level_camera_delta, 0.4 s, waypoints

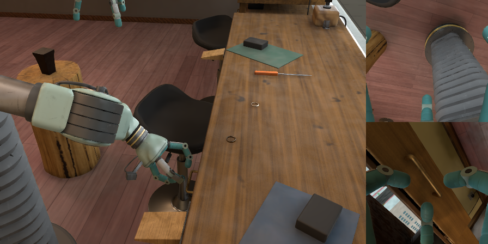R -12 627 659, 73 64 -23, -5 39 92, 46, tips 0 -31 132, 27 16 132, -27 16 132. L -224 270 943, 0 100 0, 56 0 -83, 142, tips 0 82 147, 71 -41 147, -71 -41 147. Camera 670, -1 56 83, 100 2 0

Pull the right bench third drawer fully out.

R517515496500500500492t500504500i496498500m504498500 L500500500
